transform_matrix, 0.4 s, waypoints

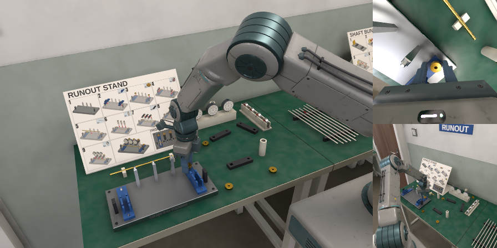R 515 336 45, 1 1 -100, 76 -65 0, 35. Base. Camera -145 560 668, 79 -28 -55, -37 -93 -6
matrix: 0.651 0.759 0.007 0.515 0.759 -0.651 0.011 0.336 0.013 -0.001 -1.000 0.045; gripper: 0.035
base: 0.000 0.000 0.000

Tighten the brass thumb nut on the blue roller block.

matrix: 0.583 0.812 0.007 0.514 0.812 -0.583 0.010 0.337 0.012 0.000 -1.000 0.044; gripper: 0.040
base: 0.000 0.000 0.001
